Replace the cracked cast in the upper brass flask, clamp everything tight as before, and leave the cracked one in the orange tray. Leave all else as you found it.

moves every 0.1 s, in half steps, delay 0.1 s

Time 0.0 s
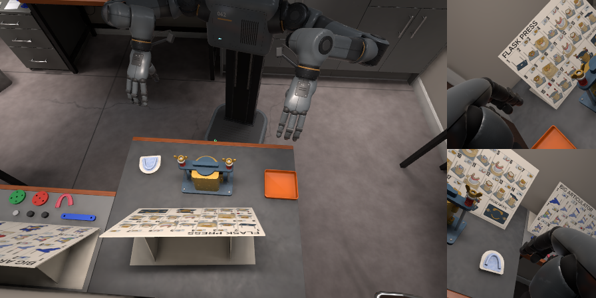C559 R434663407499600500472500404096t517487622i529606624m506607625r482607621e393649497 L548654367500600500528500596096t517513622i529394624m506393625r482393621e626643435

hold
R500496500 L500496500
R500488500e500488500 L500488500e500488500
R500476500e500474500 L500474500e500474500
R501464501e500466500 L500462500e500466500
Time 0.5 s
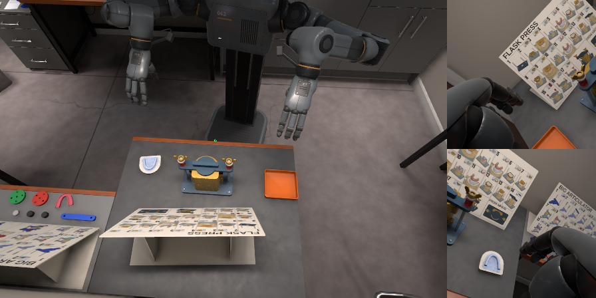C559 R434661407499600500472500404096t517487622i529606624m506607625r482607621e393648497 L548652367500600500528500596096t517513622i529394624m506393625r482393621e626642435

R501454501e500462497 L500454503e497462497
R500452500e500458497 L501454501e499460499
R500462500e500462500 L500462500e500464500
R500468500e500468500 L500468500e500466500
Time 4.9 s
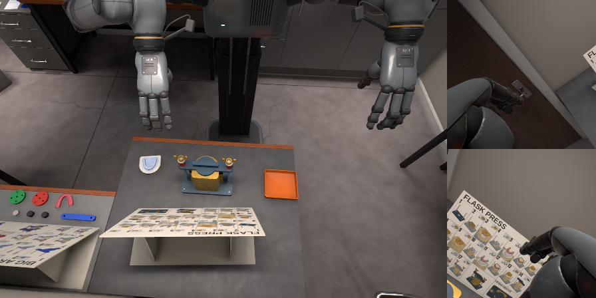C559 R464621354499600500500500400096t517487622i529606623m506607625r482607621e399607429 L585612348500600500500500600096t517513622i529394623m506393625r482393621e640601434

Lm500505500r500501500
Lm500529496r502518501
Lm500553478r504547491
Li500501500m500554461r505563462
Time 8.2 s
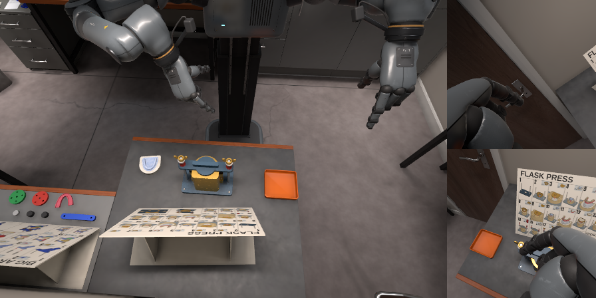C559 R489629377556569546504553415071t517487622i529605624m506544575r487541567e398611432 L585612348500600500499500600071t517513622i529395624m506456575r487460567e640601434

R539474534570528454500e494512517
R534466523576530454500e494514517
R525462509580532456500e494512517
R516460493585534456500e496508516
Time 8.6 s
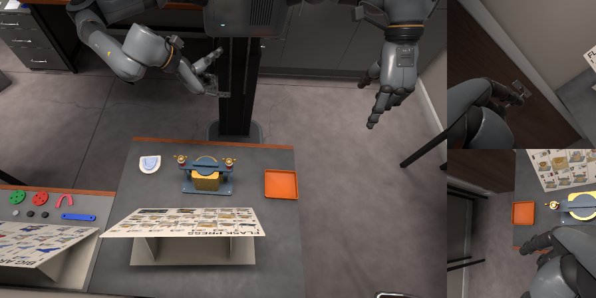C559 R500621385585511552516588456071t517487622i529605624m506544575r487541567e396614436 L585612348500600500500500600071t517513622i529395624m506456575r487460567e640601434

R506462475591536456500e494512520
R496462456594538456500e496514518
R488462436590538454500e496516518
R477462416584542452500e498520516
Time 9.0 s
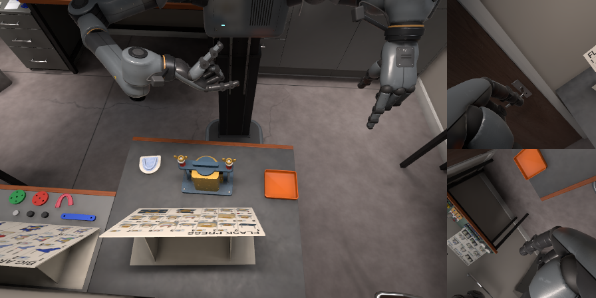C559 R502611379590462522538592505071t517487622i529605623m506544575r487541567e395615439 L585612348500600500500500600071t517513622i529395624m506456575r487460567e640601434

R466464402578546449500e498524518
R453474392573550449500e498526521
R445496389574552453500e501528518
R438524393578548457500e501530521
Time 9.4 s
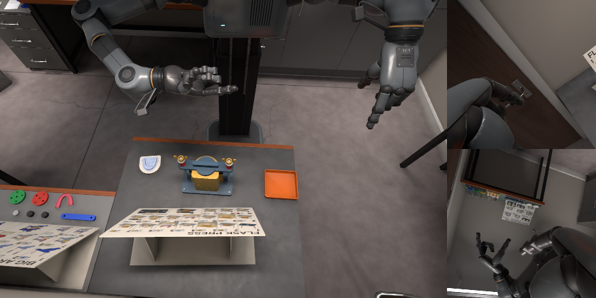C559 R494603356567436463574559533071t517487622i529605623m506544575r487541567e395620442 L585612348500600500500500600071t517513622i529395624m506456575r487460567e640601434

R435556407581544460500e504532518
R440586424587540463500e503532523
R451614447591532467500e503528523
R465630473597524470500e505532523
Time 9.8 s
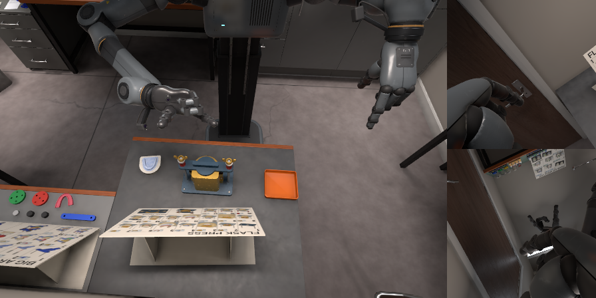C559 R479615334529461413596513526071t517487622i529605623m506544575r487541567e396625446 L585612348500600500500500600071t517513622i529395624m506456575r487460567e640601434

R483632497601518472500
R500608514596512473500e508528509
R505572520588512478500e508522500
R505542520578514483500
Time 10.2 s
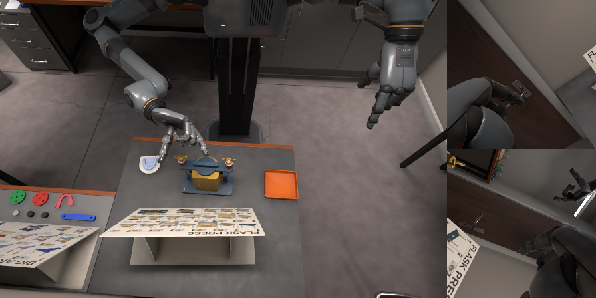C559 R474644331514526404597478508071t517487622i529605623m506544575r487541567e397631449 L585612348500600500500500600071t517513622i529395624m506456575r487460567e640601434

R497524517569520485500
R490514518564524488500
R486508520561528488500e509508483
R481502521557532489500e510512485
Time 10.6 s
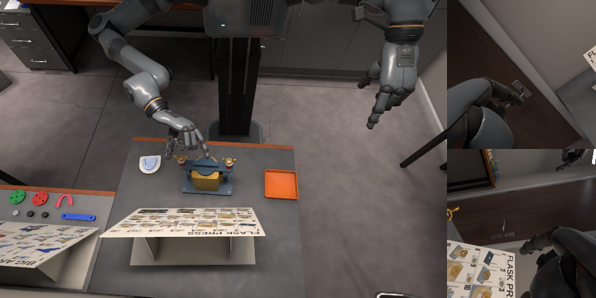C559 R473652336507574433592469476071t517487622i529605623m506544575r487541567e399635446 L585612348500600500500500600071t517513622i529395624m506456575r487460567e640601434

R480500522551534489500e511512486
R480498522545534492500e509510486
R479496521541534493500e509508486
R477494520535534493500e509508489
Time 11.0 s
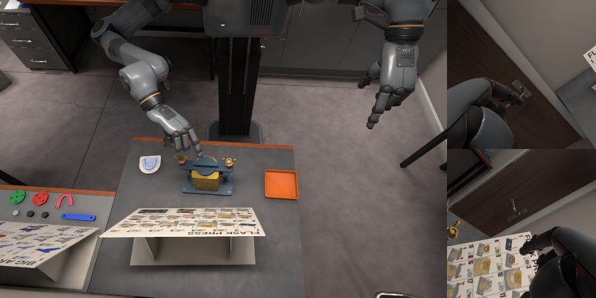C559 R469653342502592460581476447071t517487622i529605623m506544575r487541567e401638444 L585612348500600500500500600071t517513622i529395624m506456575r487460567e640601434

R480494520533534493500e507506490
R480492520528532495500e507504487
R481492518524528496500e506504489
R484492515520524497500e506504492
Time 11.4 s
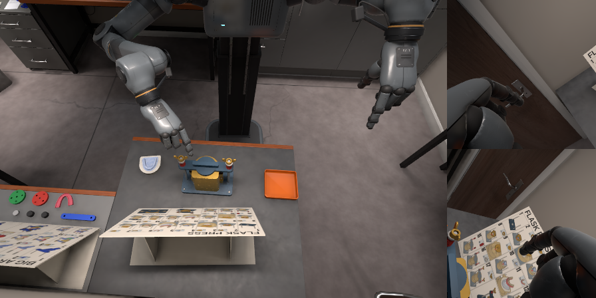C559 R464652347500599484563488424071t517487622i529605623m506544575r487541567e403639442 L585612348500600500500500600071t517513622i529395624m506456575r487460567e640601434

R487494513517522500500e506504492
R490494510514518500500e504502493
R491496508510514499500e503502494
R494496506507510499500
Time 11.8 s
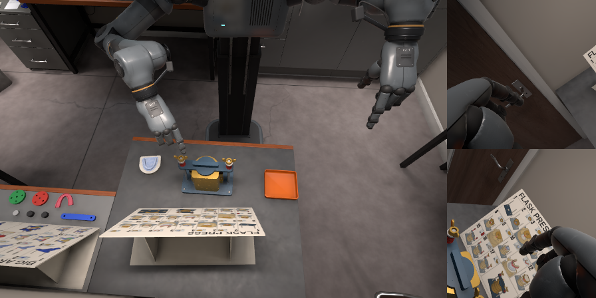C559 R461651350499600497550498413071t517487622i529605623m506544575r487541567e404640441 L585612348500600500500500600071t517513622i529395624m506456575r487460567e640601434

hold
R499500501
hold
hold
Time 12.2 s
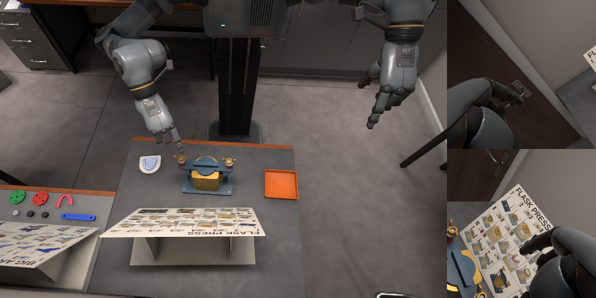C559 R460651351500600500545500411071t517487622i529605623m506544575r487541567e404640440 L585612348500600500500500600071t517513622i529395624m506456575r487460567e640601434

Ri500499501 L497502500i500501501
Rt500506502i499489502 L489510500500504500500t500494502i499511502
Rt500511502i498483502 L472522500500506500500t500489502i498517502
Rt500512501 L449538499500512500500t500488501
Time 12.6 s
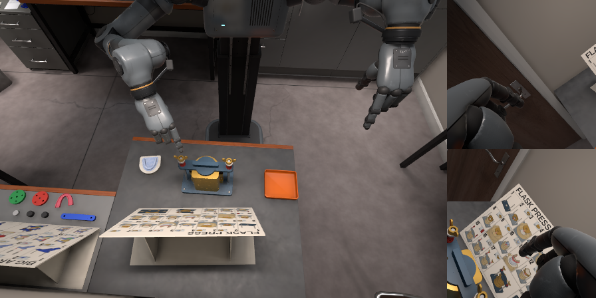C559 R460650351500600500546500411066t517490623i528599625m506544575r487541567e404640440 L583613348500600500501500600065t517511623i528401625m506456575r487460567e640602434

Rt500512500i499490499 L431552498500516500500t500488500i499510499
Rt500510499i499491499 L418562499500518500500t500490499i499509499
Rt500512500i499491500 L414564500500520500500t500488500i499509500
Rt500506500i500495500 L412566502500520500500t500494500i500505500
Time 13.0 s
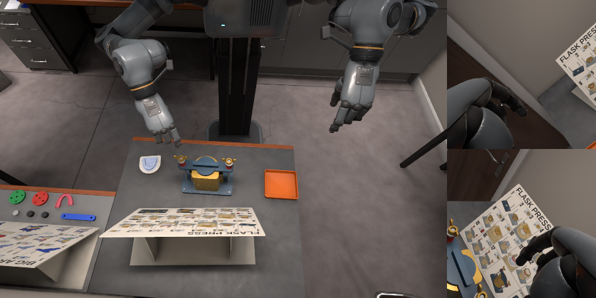C559 R460651351500600500546500411043t517505623i527583625m506544575r487541567e404640440 L567625347500600501513499599042t517495623i527417625m506456575r487460567e637608427

Rt500505500i500497500 L412566502499520501500t500495500i500503500
Rt500504500 L412564502499522501500t500496500
L412564502500522500500
Rt499500500i500498500 L411566500500520500500t499500500i500502500
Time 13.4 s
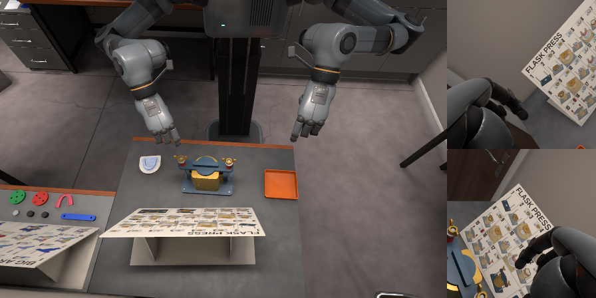C559 R460650351500600500546500411034t517512623i526579625m506544575r487541567e404640440 L548639348500600500529499596033t517488623i526421625m506456575r487460567e630617419

R500502500t500504500i500493500m500500498r500500499 L412566499499520501500t500496500i499507499m500500498r500500499
R500514500t500501500i500499500m500500499r500499500 L414566500499520501500t500499500i500501500m500500499r500500501
R501528501i500502500 L412564502499520501500i500498500r500500501
R501548501500502500500m500500501 L417562500499520501500m500500501r500500501
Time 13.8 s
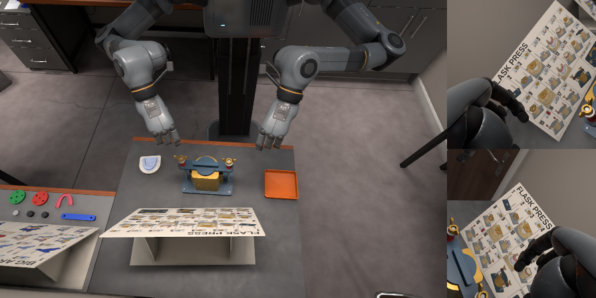C559 R460653351500600500546500411030t517514623i526576625m506544574r487540566e404640441 L529654348501600500543499590029t517486623i526424625m506456574r487460567e620625411

R500560500 L424558502500518500500e452524477
R499554501r500501500 L442544501500514500500e465516484
R499538501 L463528500499508501500e477510491
R501520501 L484512501
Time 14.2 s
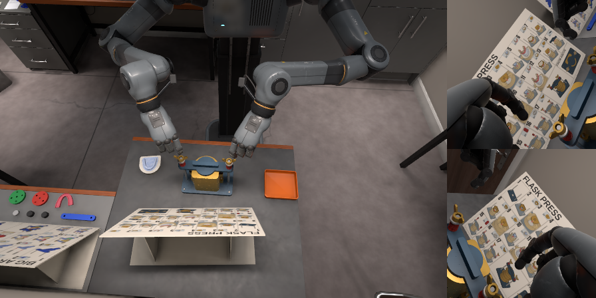C559 R460664351500600500545500411032t517514624i526579625m506544575r487540567e405644445 L514665348501600500554499584031t517486623i526421625m506456575r487460567e610631406

hold
L501500501
hold
R499502499 L499502499
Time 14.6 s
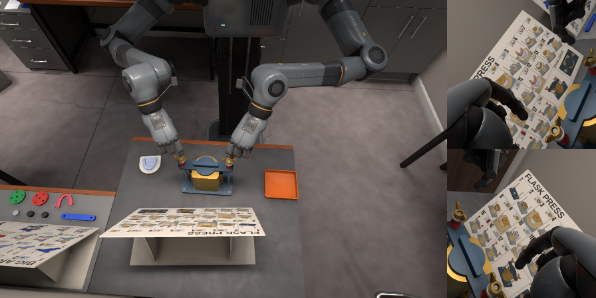C559 R460665351500600500545500411031t517514623i526579625m506544575r487541567e405645446 L513666348500600500554500584031t517486623i526421625m506456575r487460567e608631405

R497512497 L499514499501502501500
R496526496 L496530499
R496544496 L496548499
R493556496 L494560497
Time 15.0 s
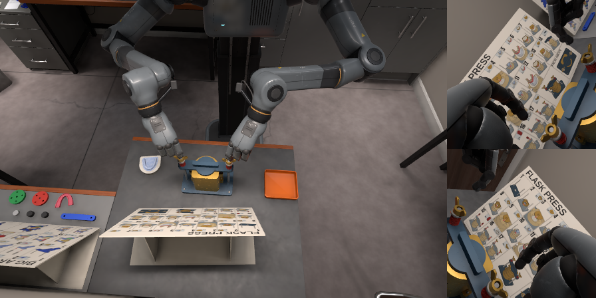C559 R460669350500600500545500411032t517514623i526579625m506544575r487541567e405645446 L512670348500600500555500583031t517486623i526421625m506456575r487460567e608633406

R494550497 L497554497
R500534500 L500538500
R513518507 L513520507
R524504513 L525506514
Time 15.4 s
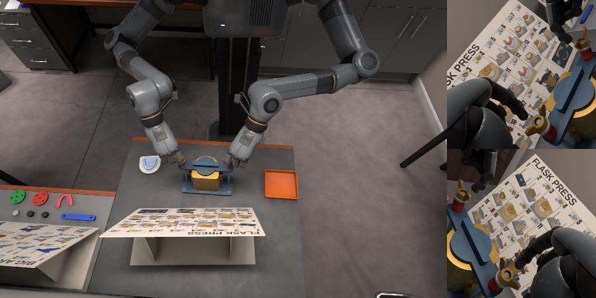C559 R459679350500600500545500411032t517514623i526579625m506544575r487541567e407648449 L512680348500600501555500583031t517486623i526421625m506456575r487460567e607638408

R525498520 L525498520
R517498523 L517498523
R507500524 L507500524
R501500524 L501502524
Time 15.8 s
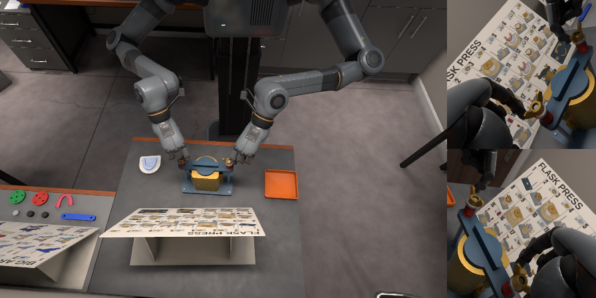C559 R463679354500600500545500411032t517514623i527581625m506544575r487541567e407649450 L516680352499600500555500583033t517486623i527418625m506456575r487460567e611638411

R497500525i500498500 L497500525
R495500524i500497500 L494500525i500504500
R497500517
Ri500495500 Li500505500
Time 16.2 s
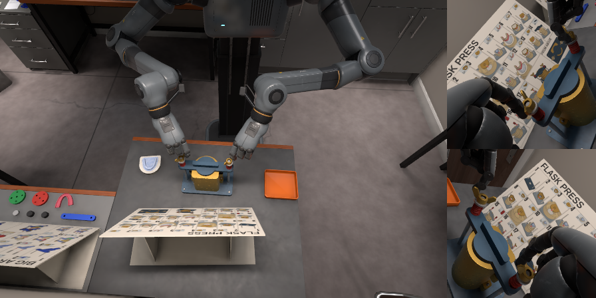C559 R463679358500600500545500411033t517514623i527582625m506544575r487541567e406649455 L516680356499600500555500584032t517486623i527419625m506456575r487460567e613639413

hold
R497498500i500495500 L494500503
Ri500495500
hold
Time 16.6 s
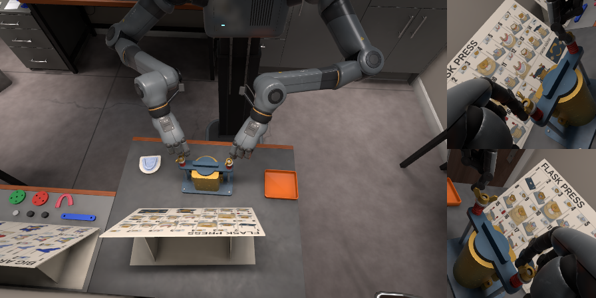C559 R463679358500600500545500411032t517513623i527580625m506544575r487541567e406649455 L515681356499600500555500584031t517487623i526422625m506456575r487460567e612639413

hold
Ri500496499
Li500501500
R486500508i500496499 L486498508
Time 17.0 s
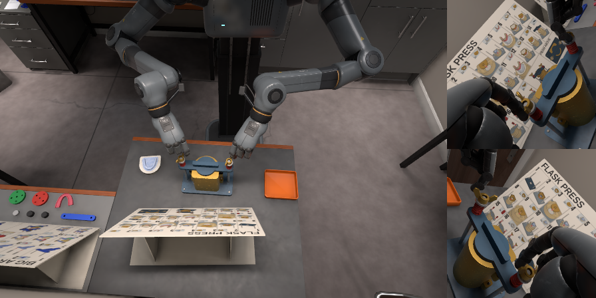C559 R463679359500600500545500411032t517513623i526579625m506544575r487541567e406649455 L515681357499600500555500584031t517487623i526422625m506456575r487460567e612639413

R467498518 L469498519
R455498511 L455498511i500499500
R449498488 L449498491e459498473
R464500463i500497500 L464500466
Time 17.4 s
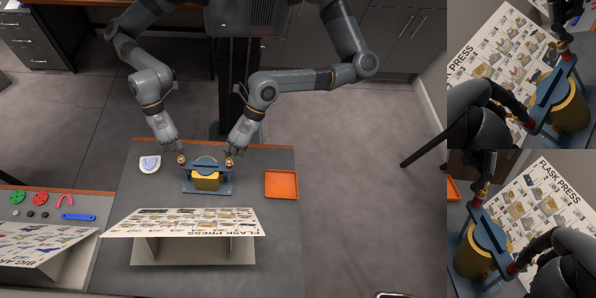C559 R457679360500600500545500411031t517513623i526578624m506544575r487541567e404647459 L509680358499600500555500584030t517487623i526425625m506456575r487460567e608641411

R488502448 L488500448i500496500
R519502451i500502501 L519502448i501495501
R544502465i501504501 L543502464i501494501
R552500494i501506501 L552500491
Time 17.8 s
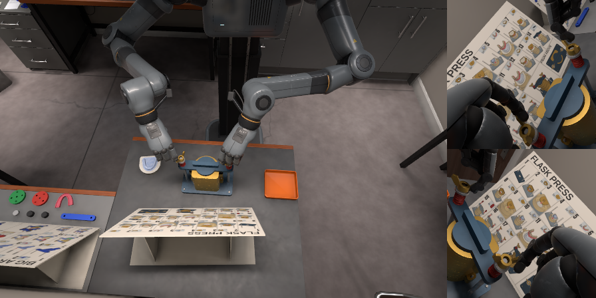C559 R456679351500600500545500411028t517514623i526572624m506544575r487541567e405647452 L508680349500600501556500583031t517487623i526422625m506456575r487460567e604639407

R549498522i501507501 L552498519i500498500
R532498541i501506500 L535498539
R508498554i501504500 L511498551i500504499
R480498548 L482500548i500506499
